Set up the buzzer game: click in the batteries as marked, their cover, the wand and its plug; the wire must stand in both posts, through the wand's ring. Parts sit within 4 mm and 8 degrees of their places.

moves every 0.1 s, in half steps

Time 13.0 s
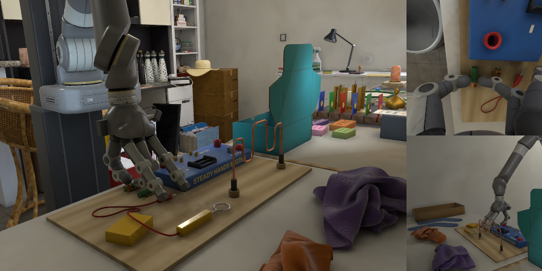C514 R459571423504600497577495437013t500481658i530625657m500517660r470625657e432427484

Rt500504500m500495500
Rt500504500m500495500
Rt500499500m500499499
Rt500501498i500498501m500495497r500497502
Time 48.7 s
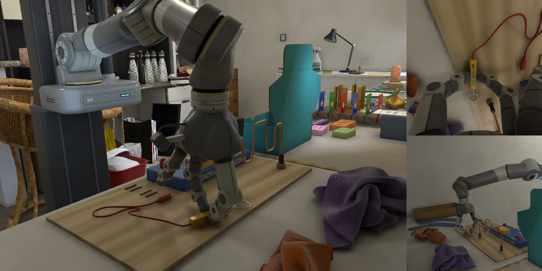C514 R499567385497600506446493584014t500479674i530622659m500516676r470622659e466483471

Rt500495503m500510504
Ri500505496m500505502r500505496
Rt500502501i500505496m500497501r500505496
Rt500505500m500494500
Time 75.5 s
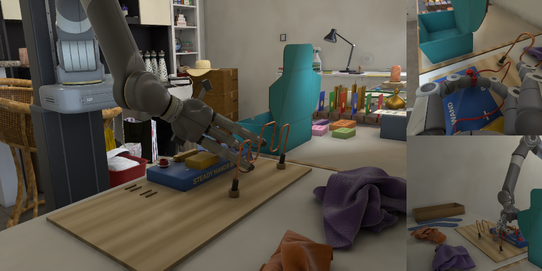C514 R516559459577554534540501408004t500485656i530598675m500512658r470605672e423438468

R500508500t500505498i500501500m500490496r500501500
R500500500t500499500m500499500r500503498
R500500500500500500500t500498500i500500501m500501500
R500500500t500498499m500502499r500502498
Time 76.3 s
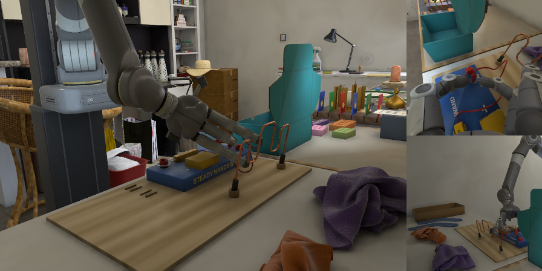C514 R513557458577554534540501408021t500477657i530609669m500521659r470609670e421435469

R480458483486496500500
R494440483470490498500i500507495r500506495
R513426466456484498500r500508493
R525426441448482498500i500505496
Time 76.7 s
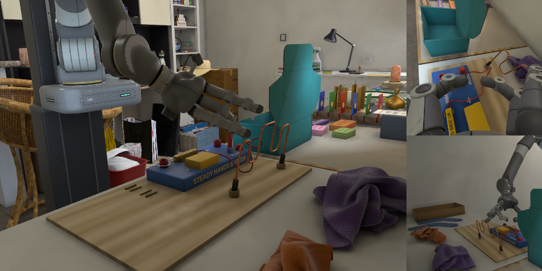C514 R512543451575561525547477415024t500475658i530618663m500523660r470622660e418426478

R540444421444480498500i500507494
R549466412444480498500i500506494
R549480416448484496500
R543486429456486496500i500503497
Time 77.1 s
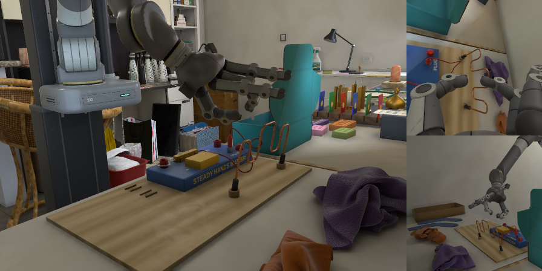C514 R522536432574567510557446438024t500475658i530620661m500523660r470624657e420424481

R533488442464490497500i500505496
R527492455472492498500i500505496
R516496476484496500500
R505502495
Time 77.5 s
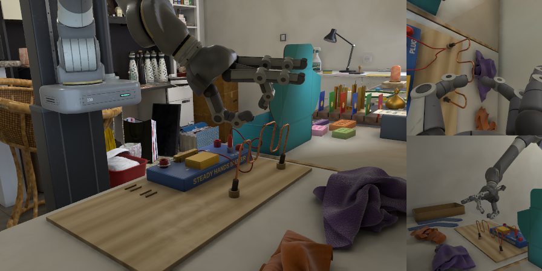C514 R527534424574567503560436452024t500475658i530624658m500523660r470624657e422427479

hold
hold
hold
R500500500
R502502500t500503500m500497500
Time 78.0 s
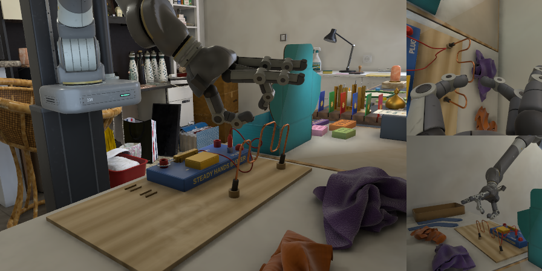C514 R527534424574567502560436451024t500475658i530624658m500523660r470624657e422427479

R510510499500502498500t500504499i500500499m500494498r500498502
R520518501t500503500i500501499m500497500r500501500
R524524501498502500500t500504498i500500499m500493497r500498502
R526524502t500509495i500499501m500486493r500495504
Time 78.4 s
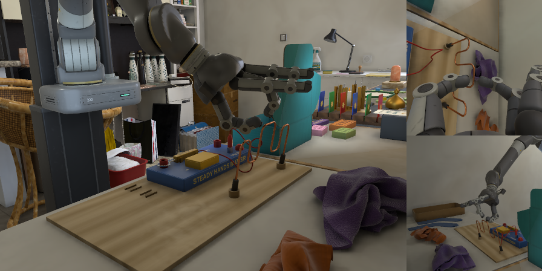C514 R530538424575567501559436451016t500479657i530621660m500518659r470625657e424429477

R522520501t500501500i500503497m500498500r500499500
R516512500t500498502m500506504r500504496
R508508501t500495503r500505496
R504502501i500505496
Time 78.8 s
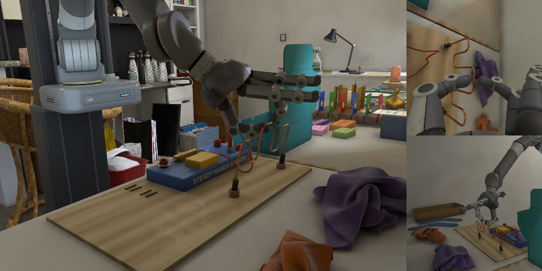C514 R534541424574567501559435451014t500480657i530620661m500518660r470620661e427432475

R502500498i500503497r500505496
Ri500505496
Ri500502498
hold
Rt500505500m500495500
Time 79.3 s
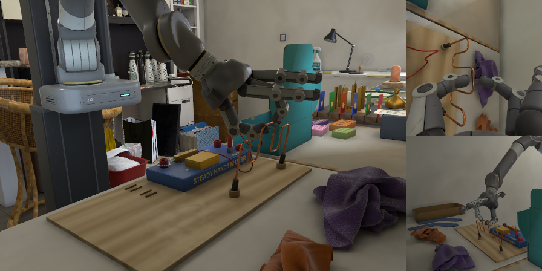C514 R534541424575567501558435451018t500478658i530624657m500520660r470623659e427432475

hold
Rt500505500m500494500
Rt500504500m500494499
Rt500503500m500494499
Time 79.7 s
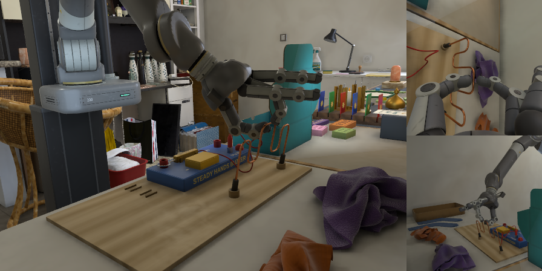C514 R534541424575567501558435451007t500483658i530624657m500513660r470623659e427432475

Rt500503500m500495500
Rt500499500m500495500
Rt500501498i500499501m500498498r500501499
Rt500504497i500494505m500493495r500498502
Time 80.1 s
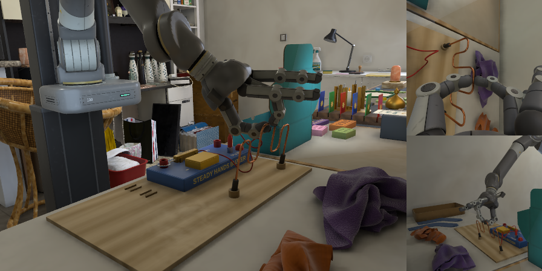C514 R534541424575567501558435451002t500484658i530624657m500509660r470623659e427432475

Rt500508495i500493506m500489492r500494505
Ri500492506r500491507
Rt500509496i500492506m500489494r500491507
Ri500492506r500494505
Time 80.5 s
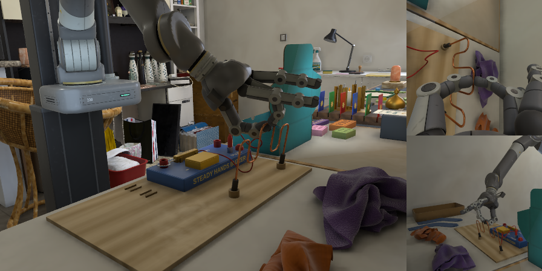C514 R534541424575567501558435451000t500486657i530614665m500508658r470611668e427432475

Ri500492505r500497502
Ri500492505
R498500502t500507496i500492505r500498501
R491498509495500493500i500492505r500497502
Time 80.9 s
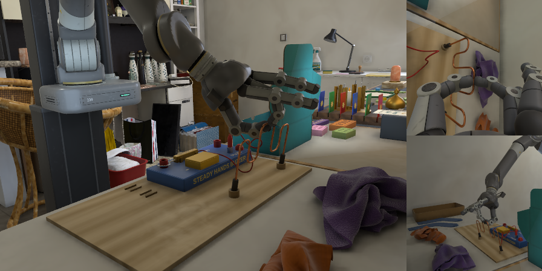C514 R534541425575566500558435451000t500486657i530605671m500508659r470608670e427432475

R484496516488500484500i500492505r500497502
R477492517484500482500i500494503r500496502e440498481
R478486515486500484500r500498501
R488478510491498491500
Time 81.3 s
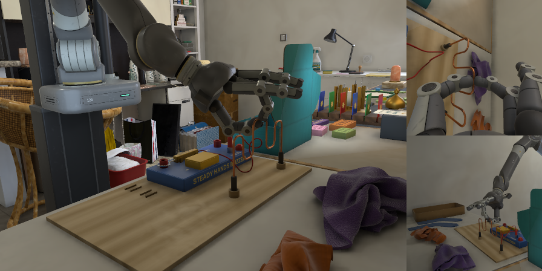C514 R530539428582556494549424458000t500486657i530598675m500508659r470604672e415431472

R495468503i500497501m500488493r500497501
R500456502
R497448504500500500500
R482450514r500496502
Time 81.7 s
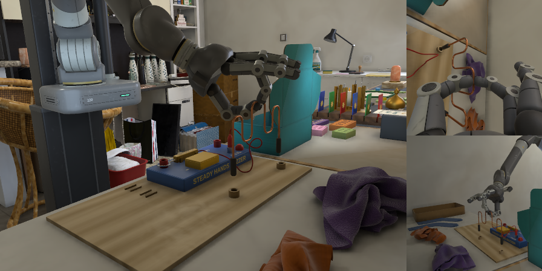C514 R529530428583556494549423459000t500486657i530595676m500508659r470601674e413426477

R462460525r500495502
R448478535
R444494540r500496501
R442500540
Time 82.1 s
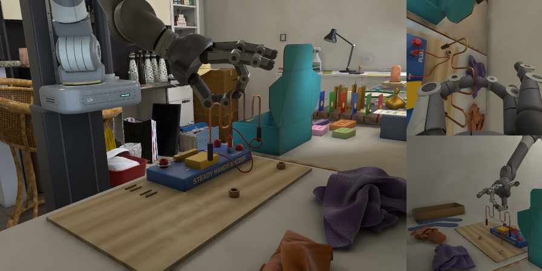C514 R519525435583556494549423459000t500486657i530595676m500508659r470595676e408418487

R440500540
R441502542
R441502542
R442502540
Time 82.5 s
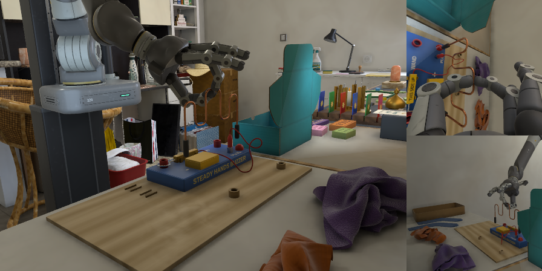C514 R504525446583556493549423459000t500486657i530595676m500508659r470594676e403412496

R444504538
R451506533
R459506528
R471504520
